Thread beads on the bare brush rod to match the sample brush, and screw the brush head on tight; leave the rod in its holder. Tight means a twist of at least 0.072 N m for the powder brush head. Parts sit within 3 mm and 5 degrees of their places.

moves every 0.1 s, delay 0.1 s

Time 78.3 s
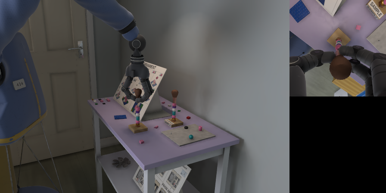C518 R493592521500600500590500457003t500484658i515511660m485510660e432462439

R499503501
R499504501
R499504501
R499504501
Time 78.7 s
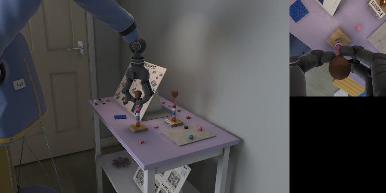C518 R493594521500600500590500457003t500484658i515511660m485510660e433464439

R499503501
R499503501
R499504501
R499504501
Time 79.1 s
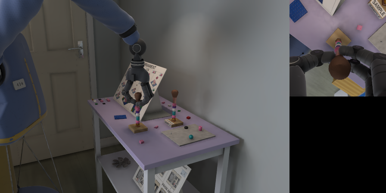C518 R493596521500600500590500457003t500484658i515511660m485510660e434465439

R499503501
R499499501
hold
hold
hold
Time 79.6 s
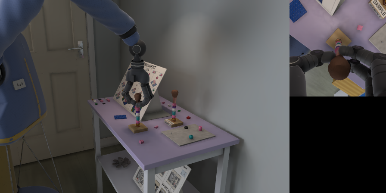C518 R493597521500600500590500457003t500484658i515511660m485509660e434465439

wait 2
R500499501500520500500
R500499502500541500500t500506497i500494497m500496498
R500499502500549500500
R500499502499549500500t500507497i500493497m500495498e508514493
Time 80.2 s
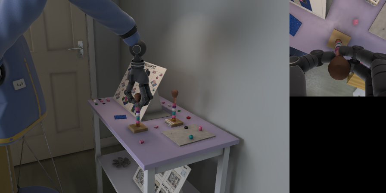C518 R494597521500600500561500420003t500484658i515510660m485509660e436470435

R500499502499549500500
R500499502499549500500
R500499501500550500500e508514492
R500499500500550500500
